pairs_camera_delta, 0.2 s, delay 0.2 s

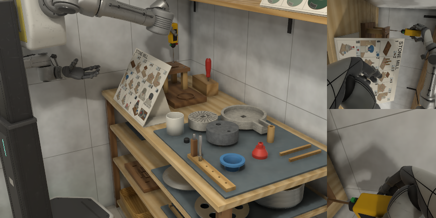R 48 -414 2107, 63 53 57, -50 -28 82, 36, tips 14 22 134, 25 74 135, 6 75 135, -11 74 131. L -374 -221 1873, 68 -29 -67, -73 -29 -62, 104, tips 9 10 133, 25 -112 135, 6 -113 135, -11 -113 131. Base. Camera 1520, -3 -93 -37

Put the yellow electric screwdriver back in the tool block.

R: position x=+0 y=-8 z=-4 rotation rx=+0.2 ry=-2.7 rz=-1.0 grip=-15 thumb thumb_x=+6 thumb_y=+46 thumb_z=-19 index index_x=-3 index_y=-25 index_z=-9 middle middle_x=-1 middle_y=-12 middle_z=-4 ring ring_x=+0 ring_y=-6 ring_z=-1 | L: position x=+0 y=+0 z=+0 thumb thumb_x=+0 thumb_y=+0 thumb_z=+0 index index_x=+0 index_y=+0 index_z=+0 middle middle_x=+0 middle_y=+0 middle_z=+0 | base forward=+0 left=+0 turn_left=+0.0
